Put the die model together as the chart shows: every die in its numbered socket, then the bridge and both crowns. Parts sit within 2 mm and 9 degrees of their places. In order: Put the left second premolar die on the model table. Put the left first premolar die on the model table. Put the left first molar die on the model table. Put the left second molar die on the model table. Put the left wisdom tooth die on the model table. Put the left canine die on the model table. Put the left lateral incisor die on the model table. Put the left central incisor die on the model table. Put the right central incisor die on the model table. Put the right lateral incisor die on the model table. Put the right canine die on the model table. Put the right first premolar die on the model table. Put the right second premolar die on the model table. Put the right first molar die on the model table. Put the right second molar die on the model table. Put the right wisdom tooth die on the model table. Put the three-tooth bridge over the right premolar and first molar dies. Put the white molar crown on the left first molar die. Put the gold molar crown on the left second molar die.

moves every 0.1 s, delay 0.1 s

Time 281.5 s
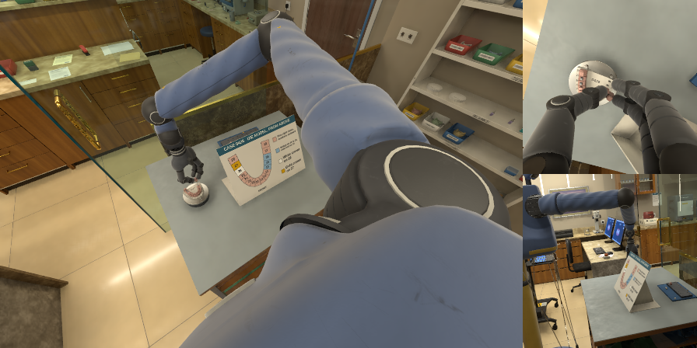C553 R423683384505600503549495587006t500484676i515512677m485515678e512550407 E455552

R500499498
hold
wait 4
R499499499
R499499500
hold
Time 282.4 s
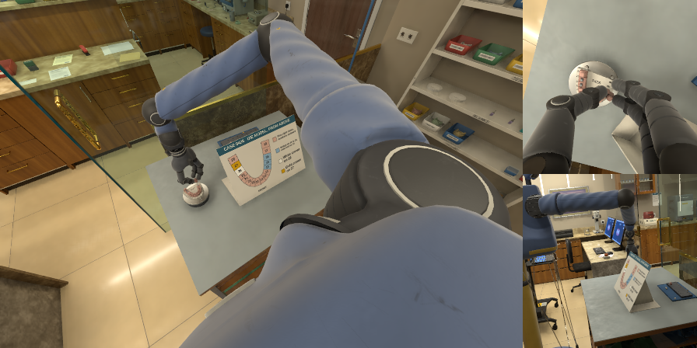C553 R422684384505600503549495587006t500484676i515512677m485515678e512551407 E455552

hold
hold
R500500499500499499500
R499501499499499498500
R498504499498498497500
R497506500497497497500
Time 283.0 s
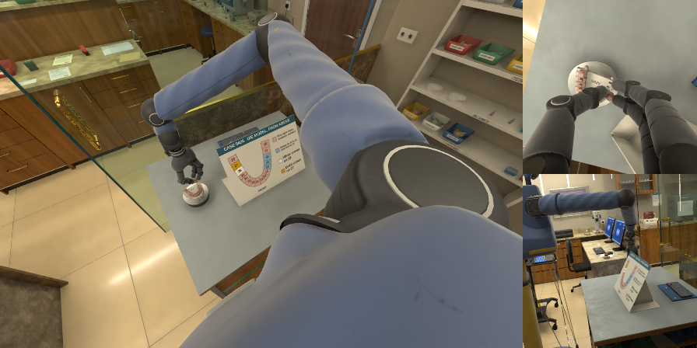C553 R422685384507600502547495588006t500484676i515512677m485515678e509552407 E455552

R498506500497497496500
R499505500497498497500
R499505499498499498500
R500505500
R500503499500499499500
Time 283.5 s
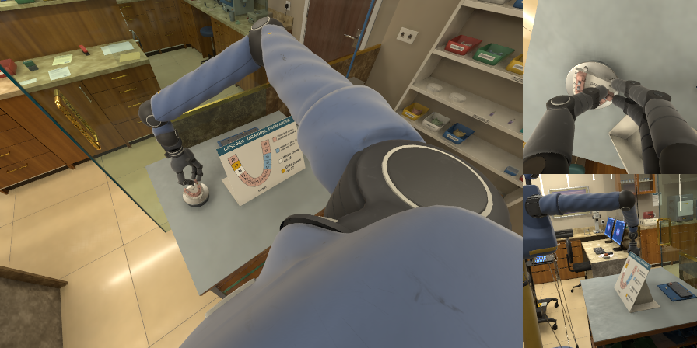C553 R422689385511599498544497590006t500484676i515512677m485515678e506553406 E455552

R501501498
hold
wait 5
R500499498
R500500498500499499500
R500501498501498499500
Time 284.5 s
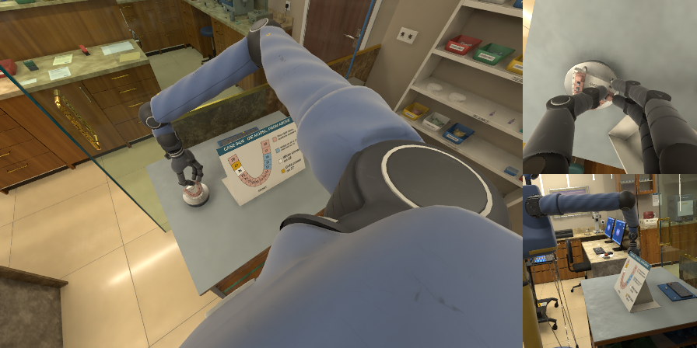C553 R422690385512599498543497590006t500484676i515512677m485515678e505554406 E455552

R500501498501498499500
R501501497
R501501498500499500500
R501501498
R501501498
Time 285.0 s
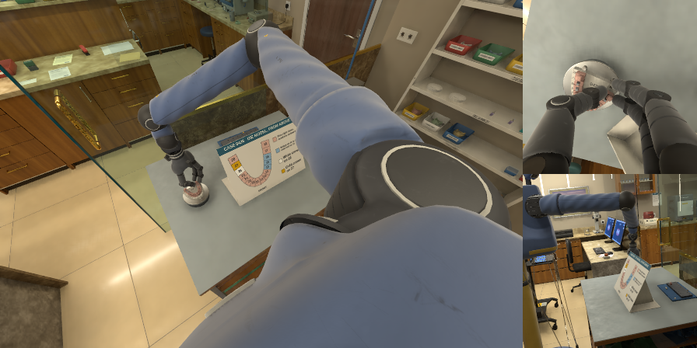C553 R422691384513599498541496591006t500484676i515512677m485515678e504554405 E455552

hold
R500500499
hold
hold
hold
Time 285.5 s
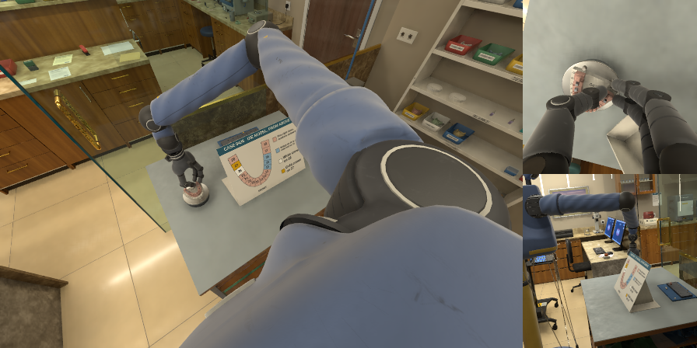C553 R422692384513599498541496591006t500484676i515512677m485515678e504555405 E455552

hold
R500498498501500500500
R500499498502500501500
R500499497503500502500
R501499497504500503500
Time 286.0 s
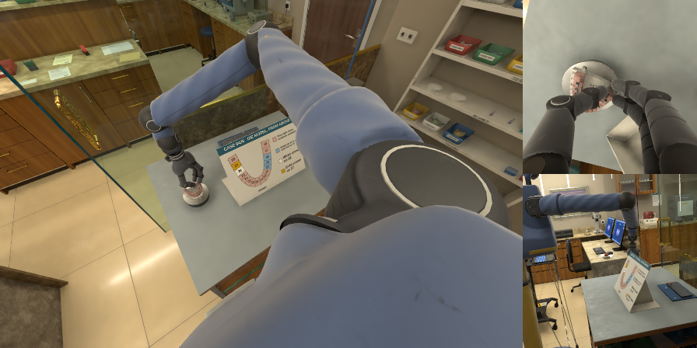C553 R422692384512599500541495591006t500484676i515512677m485515678e504555405 E455552

R501499497504500503500
R501500498503500502500
R500500498502500501500
Rm500497499
Rt500501500m500499500
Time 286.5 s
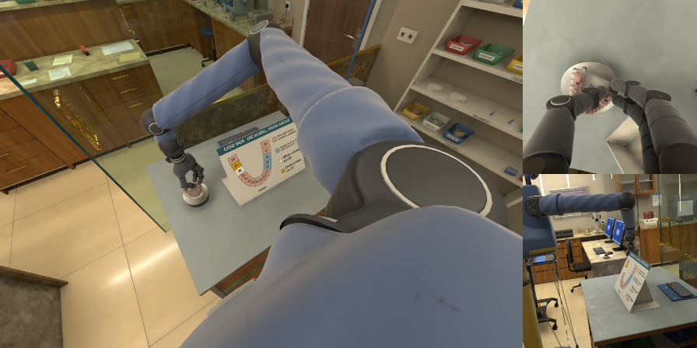C553 R422693384509599505541492591006t500484676i515512677m485515678e505555406 E455552

Rt500499500i500501500m500501500
Rt500498500i500503500m500502500
Rt500496500i500504500m500503500
Rm500503500
Ri500503501
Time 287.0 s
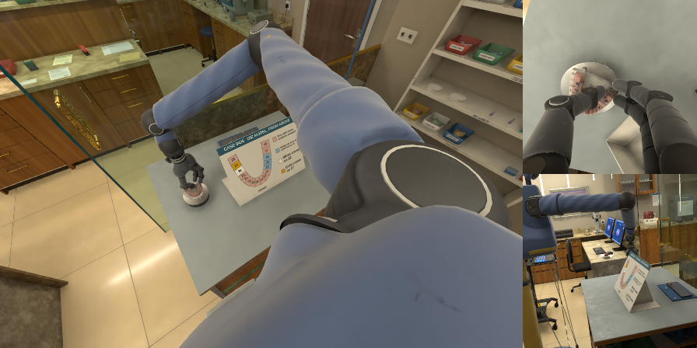C553 R422693384509599505541492591012t500481677i515515677m485517679e505555406 E455552

Ri500503501
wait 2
R501494498
R501489498
R500482499i500501500
R500478500m500500499
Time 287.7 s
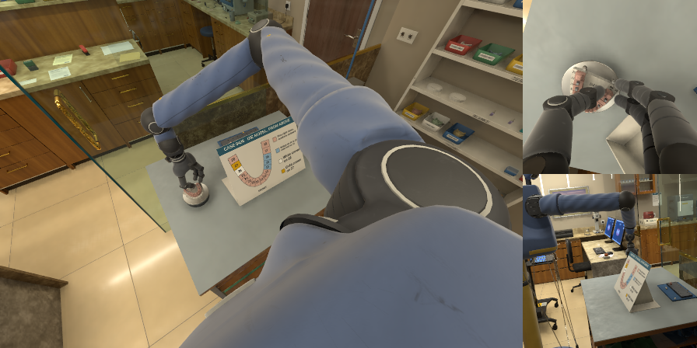C553 R423690384509599505541492591016t500480677i515518678m485519679e506553406 E455552

R502478503501502500500
R505481508500505500500e510489502
R508485515500509500500
R510488521500513501500
R512492526499517501500
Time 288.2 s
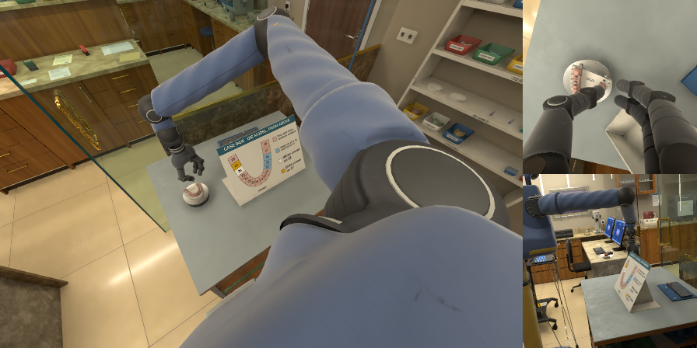C552 R424681388509599505547491588016t500480677i515518678m485519678e511548407 E455552

R513493529499519501500
R513496529500519501500
R513497530500519501500
R514499530500520501500
R514500529500520501500
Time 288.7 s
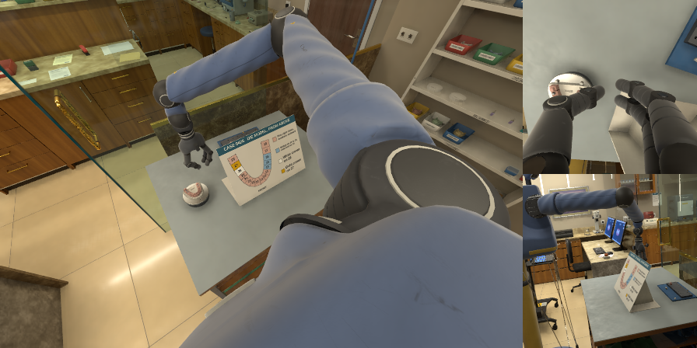C553 R431679403508600501574494567016t500480677i515519678m485519678e522549409 E455552

R514501529501519501500e515503502
R514501529501519501500
R514501530501519501500
R514503529500519501500
R514502530501520501500
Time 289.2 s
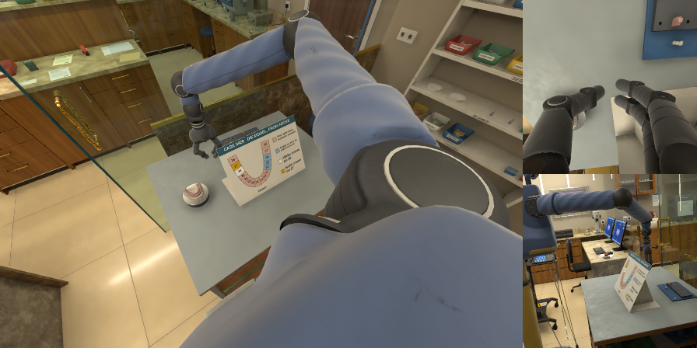C553 R438680419506600499593495537016t500480677i515519678m485519678e531551409 E455552

R514503529501519501500
R513503528501519501500
R514503529501519501500
R514503529501519501500
R514504529501520501500
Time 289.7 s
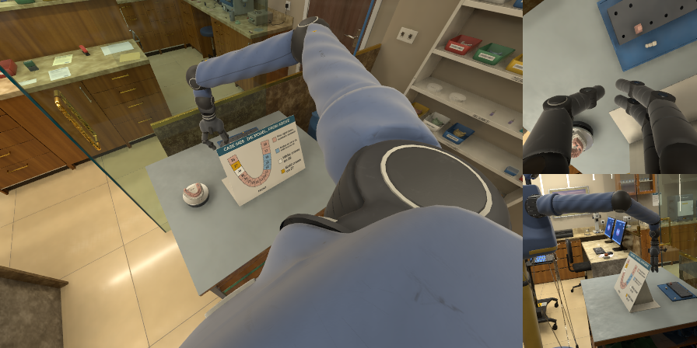C553 R445683435504600498600496503016t500480677i515519678m485519678e538554409 E455552

R513505529501520501500
R513505529501519501500
R513505527502518500500
R512506524502517500500e499505499
R510506520501515501500
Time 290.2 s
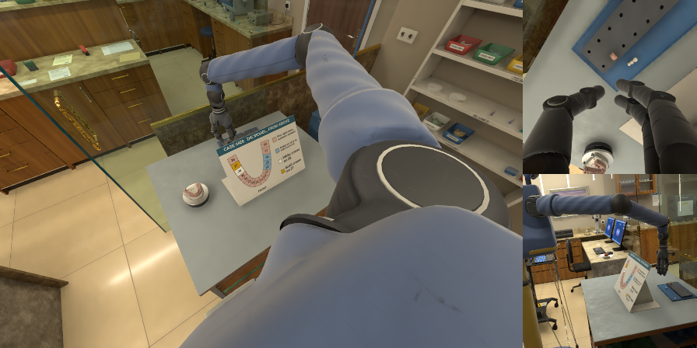C553 R452686451502600498595497468016t500480677i515519678m485519678e541558409 E455552

R509506518501513501500
R508507516501510500500
R507507514501507500500
R505507510501505500500
R504507507
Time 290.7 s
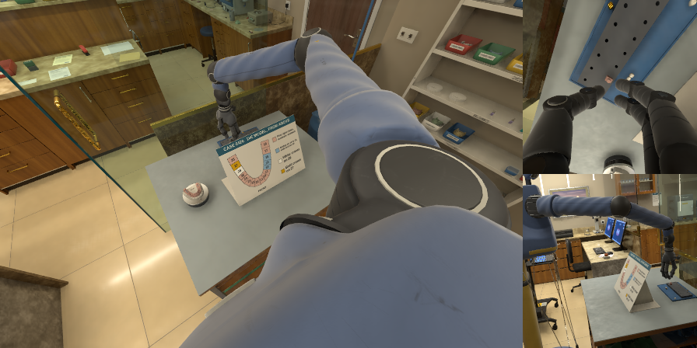C553 R457691462501600498585498448016t500480677i515519678m485519678e541561409 E455552

R502506503
R501503500
R500501498
hold
hold
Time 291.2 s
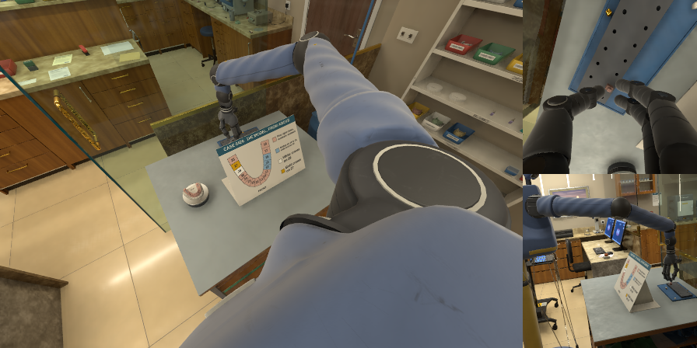C553 R458694463501600499585499447016t500480677i515519678m485519678e540563409 E455552

hold
hold
R501500499
R501503499
R500507498
R500509498
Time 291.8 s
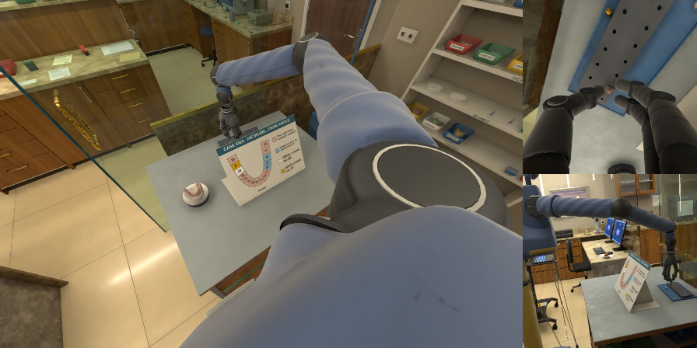C553 R458695463501600499585499447016t500480677i515519678m485519678e540563409 E455552

R500510499
R500509499
R500507498
R500505498
R500502498
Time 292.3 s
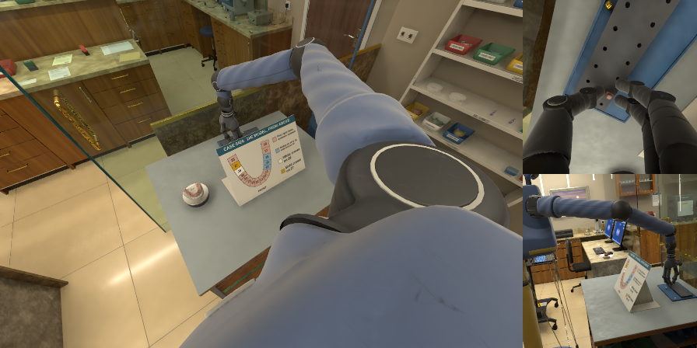C553 R458701463501600499585498447016t500480677i515519678m485519678e538566408 E455552

R500500498
R500499498
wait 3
R500498499t500504500i500497500m500497500
Rt500505500i500496500m500496500
Rt500505500i500496500m500496500
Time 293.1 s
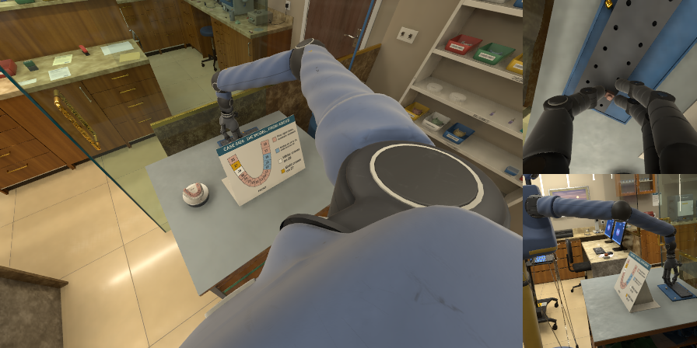C553 R458702464501600499585499447013t500482677i515517678m485518678e538567408 E455552

Rt500505500i500496500m500496500
R500499498t500500499i500496500m500501500
Rt500499500i500496500m500501500
Ri500496501
Ri500496500
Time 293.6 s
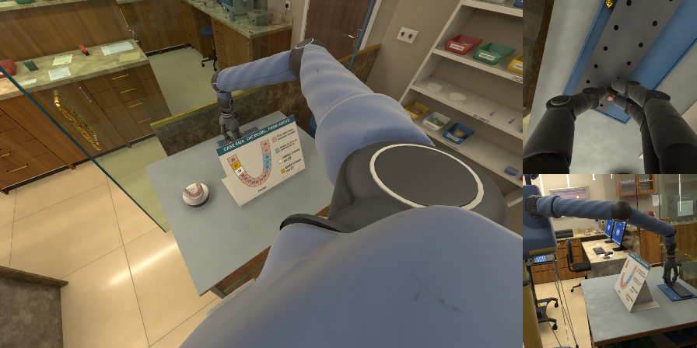C553 R458702464501600499585499447007t500484676i515511678m485517678e538567408 E455552

Rt500501500i500500499m500499500
Rt500504499i500499499m500497499
Rt500505498i500499499m500496499
Ri500498499m500495498
Ri500498499
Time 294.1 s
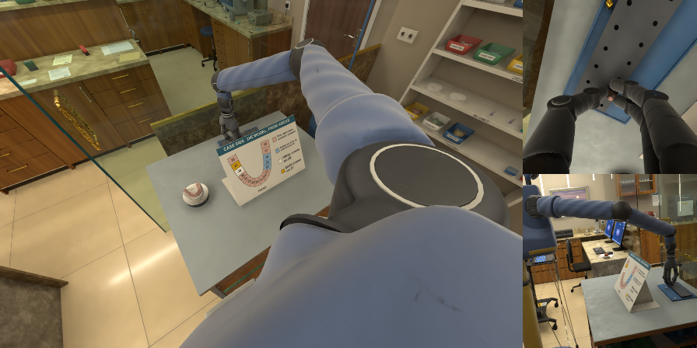C553 R458702464501600499585499447004t500486676i515509677m485517678e538567408 E455552

hold
hold
R500497498
R500495498
R500492499
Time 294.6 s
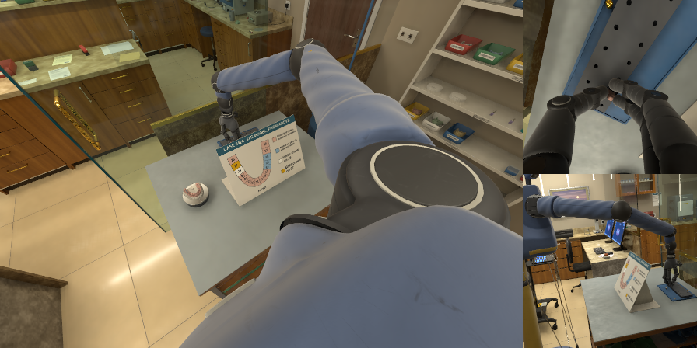C553 R458701463501600499585499447003t500486676i515508676m485516678e538567408 E455552

R500490499
R500486498
R500482498
R499479497
R498478494500498500500
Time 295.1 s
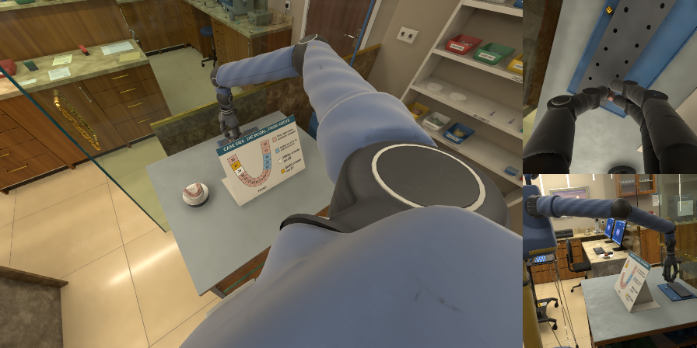C553 R458695463501600499585499447003t500486676i515508676m485516678e540564408 E455552

R495479488500494500500
R492480483500489500500
R490483476500485499500t500502499m500496499
R488484472500482499500t500502500i500501501
R486487469500481500500t500501500m500497499e495490501
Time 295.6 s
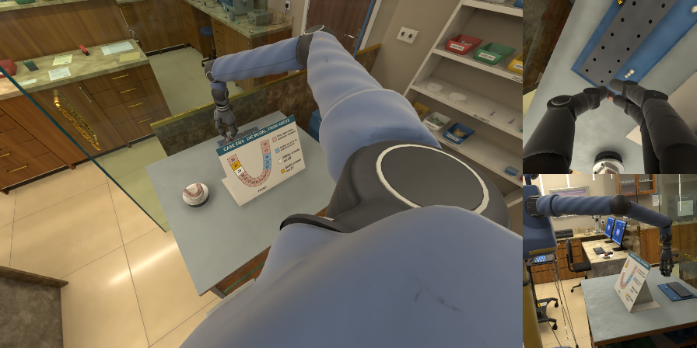C553 R454686456501600500593499462004t500486676i515508676m485516678e542559409 E455552

R486489468499481500500
R486490468499481500500
R486492468499480500500t500502499
R486493468500480500500
R486493467500480500500
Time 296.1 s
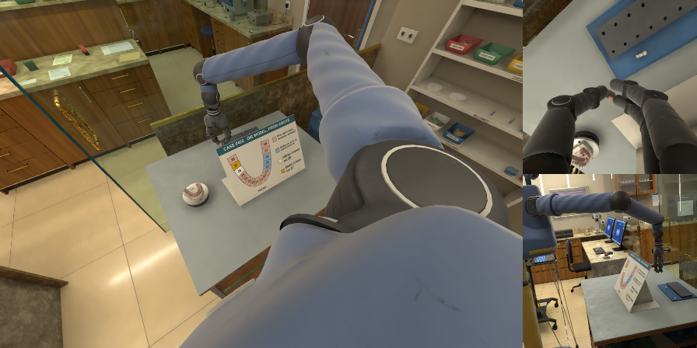C553 R446681438501600500600499501004t500485676i515509677m485516678e541553409 E455552

R486494467500481500500
R485495467499481499500
R485495468499481499500
R485495467500480500500
R486496467500480500500
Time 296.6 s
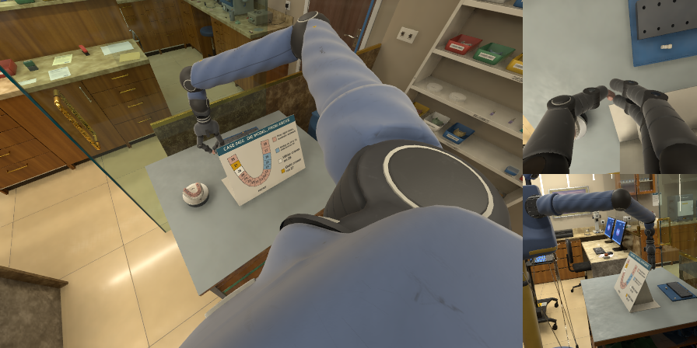C553 R439679424502600500595498533004t500486676i515509677m485516678e537551409 E455552

R486497467499481500500
R485497467499481500500e483495500
R485497467500480500500
R486497468500480500500
R486499467500481500500
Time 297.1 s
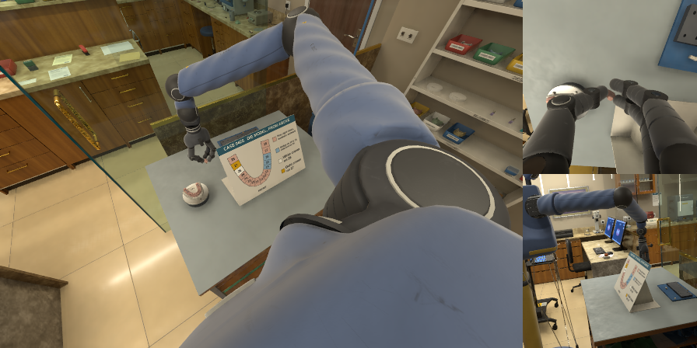C553 R431678406502600501574498567004t500486676i515509677m485516678e528548409 E455552

R487500469499482500500
R488500472499483500500
R489500475500485500500
R490502477500487500500
R491503479500490500500
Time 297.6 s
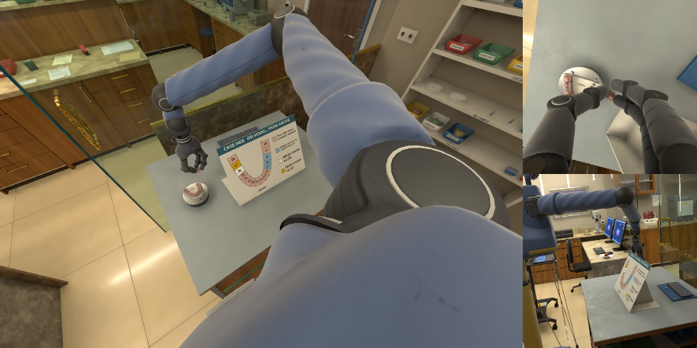C553 R425679393502600501554498584004t500486676i515509677m485516678e521548409 E455552

R492504482500492500500
R494506485500495500500
R496507488
R498506493
R499504496e496501500
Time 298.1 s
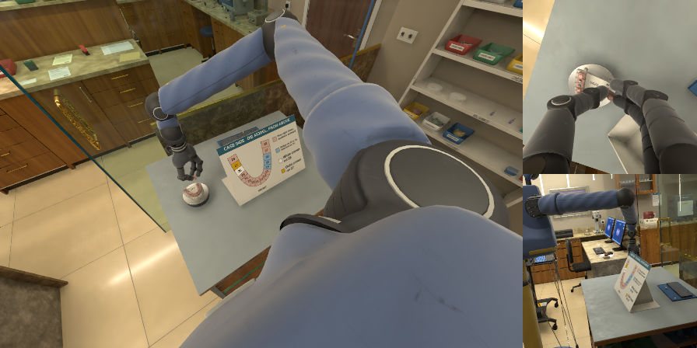C553 R422683386502600501545498589004t500486676i515509677m485516678e515550408 E455552

R500501498e498500500
hold
hold
hold
hold
R499500499500499499500
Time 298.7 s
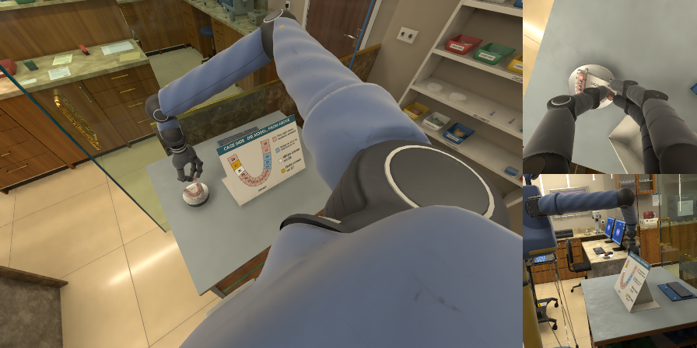C553 R421683386502600501545499589004t500486676i515509677m485516678e514550408 E455552

R498502499500499498500
R497504499499499496500
R497506499499499495500
R497506499499499495500
R498506499499499495500
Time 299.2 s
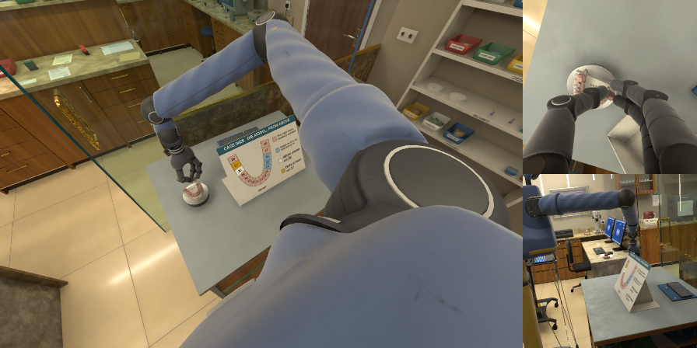C553 R421686386507600499543497590004t500486676i515509677m485516678e509551407 E455552

R498504499
R499504498500500498500
R500503499
hold
R500500499
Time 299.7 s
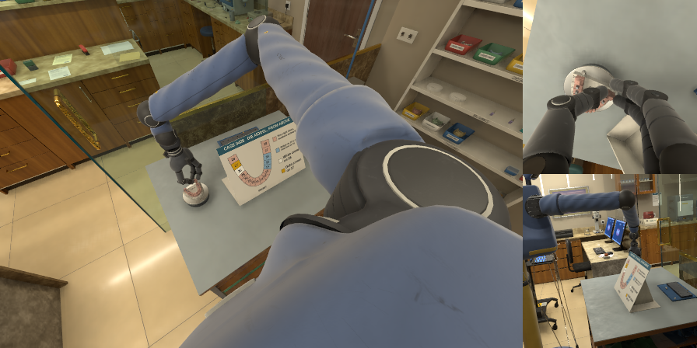C553 R420689386512599498543496590004t500486676i515509677m485516678e504552405 E455552

R500499498
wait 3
R500499498
R500501497
R501502497
R502503497
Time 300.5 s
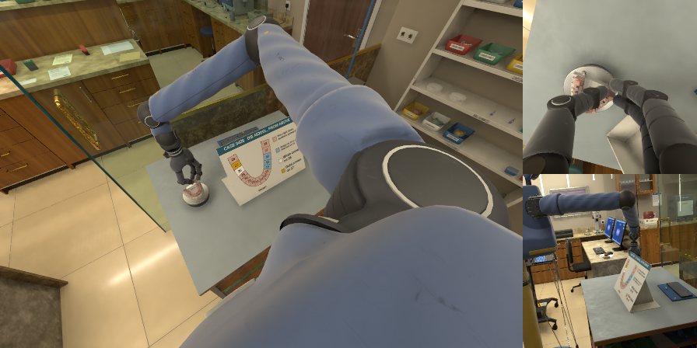C553 R420690386512599498543496590004t500486676i515509677m485516678e503553405 E455552

R501502498
R501502498
R500500499
hold
hold
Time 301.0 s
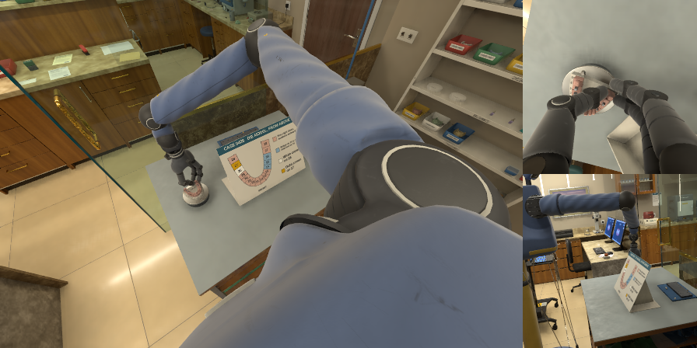C553 R421691386512599498543496590004t500486676i515509677m485516678e503554405 E455552

hold
hold
R500499498
R501499498501500501500
R501500497503500502500
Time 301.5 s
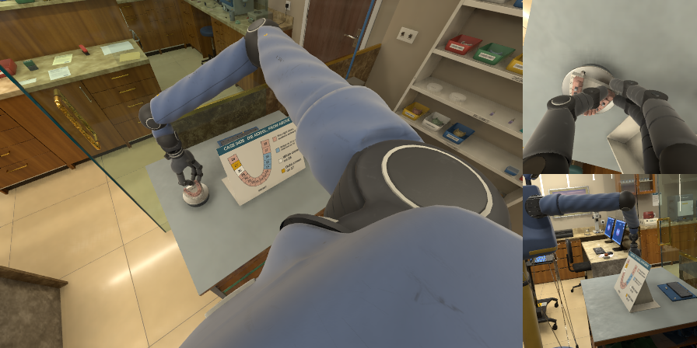C553 R421691386512599498543496590004t500486676i515509677m485516678e503554405 E455552

R501500497504500503500
R501500497504500503500
R501500497503500502500
R501499498502500501500
R500499498501500501500t500501500
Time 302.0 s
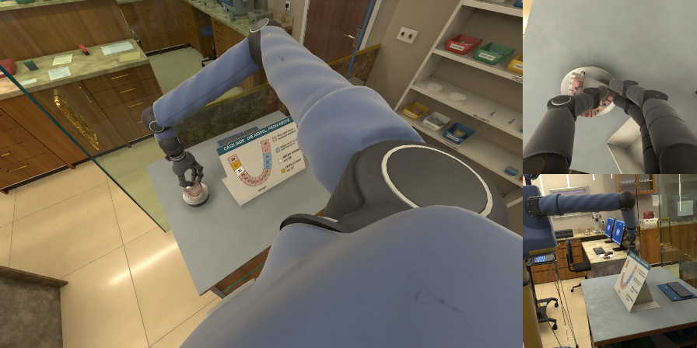C553 R421692385508600504543493590004t500486676i515509677m485516678e505554406 E455552

Rm500499500
Rt500499500i500501500m500501500
Rt500498500i500503500m500502500
Rt500496500i500504500m500504500
Rt500496500i500505500m500504500
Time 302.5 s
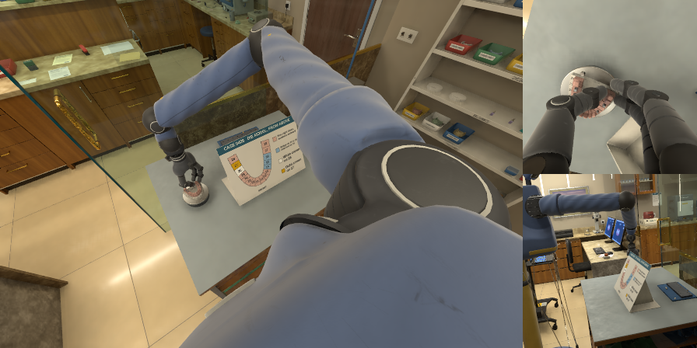C553 R421692385507600505543493590008t500484677i515510677m485518678e506554406 E455552

Ri500504500m500502500
Rm500499500
hold
hold
R500495498
R500490498
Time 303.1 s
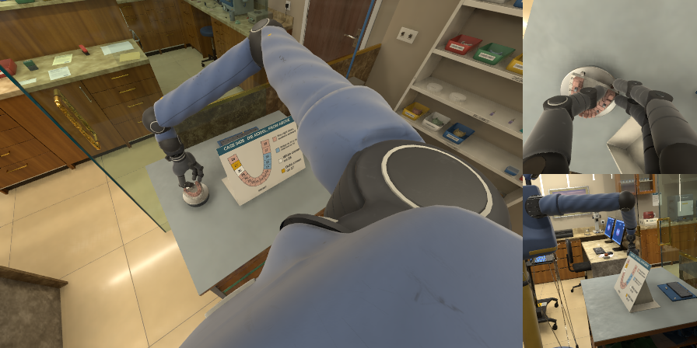C553 R421692385507600505543493590014t500480676i515515677m485519678e506554406 E455552

R500483499i500503500
R501477499i500504501
R500475498t500499500
R500478498
R500482498i500501500
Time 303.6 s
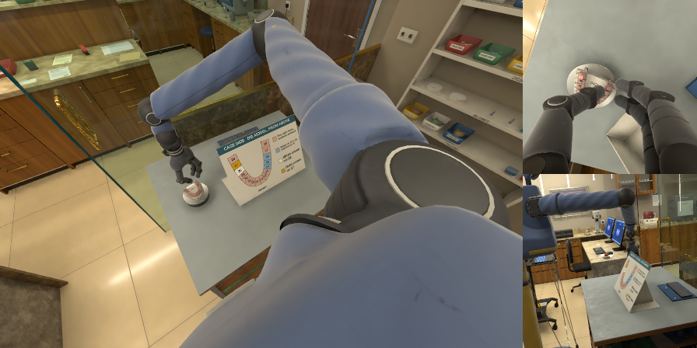C553 R421683385506600505543493590016t500480677i515518678m485519678e508549406 E455552

R500485499
R500489499
R500493499
R500496498
hold
